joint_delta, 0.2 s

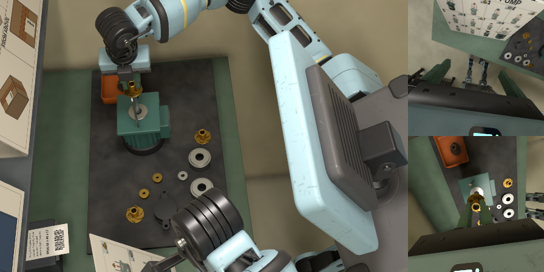R joints -13 122 49 87 -72 96 -61, 510 -461 255, -2 -10 -99, -99 16 0, 19. L joints 161 23 -86 78 127 -116 65, 442 121 460, 0 0 -100, 0 -100 0, 110. Torso joints 374. Base. Camera 488 421 1337, -9 -54 -84, -98 22 -4

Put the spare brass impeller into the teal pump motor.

R489489489521490474509490 B500500500
